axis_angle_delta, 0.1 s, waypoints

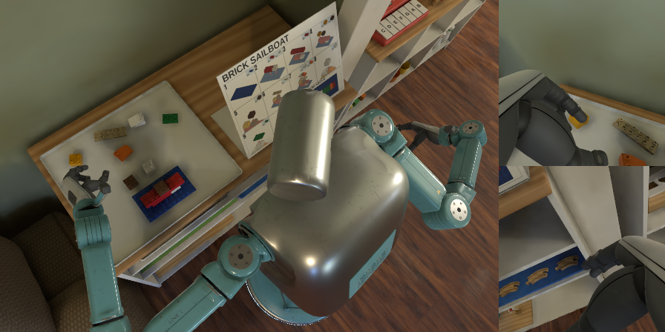R 77 -421 739, 26 79 -55, 76 -52 -40, 96, tips 15 -12 123, 21 106 124, 4 106 125. L 585 356 895, 40 -66 -64, -85 -53 0, 26, tips 15 -18 124, 15 -75 126, 6 -43 74. Base. Camera 99 328 1823, 22 -29 -93, -69 -72 6

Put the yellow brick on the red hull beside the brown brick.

right position: 0.0 0.0 0.1; rotation: -0.70 0.71 -0.05 0.1; thumb: 0.0 0.0 0.0
left position: 9.0 4.1 -4.8; rotation: 0.01 0.01 1.00 21.1; gripper: 2.7; thumb: 0.0 0.0 0.0; index: 0.0 0.0 0.0; middle: 0.0 0.0 0.0
base: 0.0 0.0 -0.1
